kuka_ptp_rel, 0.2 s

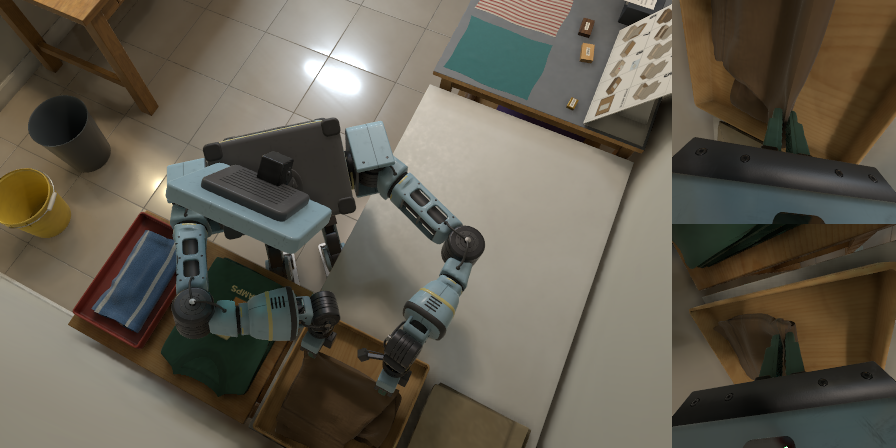R joints 139 7 -102 97 86 -93 38, 517 -18 88, 30 -26 -92, -70 59 -40, 6. L joints 123 35 -84 86 -95 72 -78, 652 143 90, 31 -26 -91, -70 59 -41, 7. Torso joints 297. Base. Camera 746 48 1543, -37 5 -93, 22 98 -4

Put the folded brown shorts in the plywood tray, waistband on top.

R: PTP_REL {A1 -1.74, A2 -0.58, A3 0.75, A4 0.90, A5 0.38, A6 1.12, A7 2.01}
R: GRIP(4.5)
L: PTP_REL {A1 -0.61, A2 1.77, A3 -0.77, A4 2.37, A5 0.08, A6 1.38, A7 0.56}
L: GRIP(6.8)
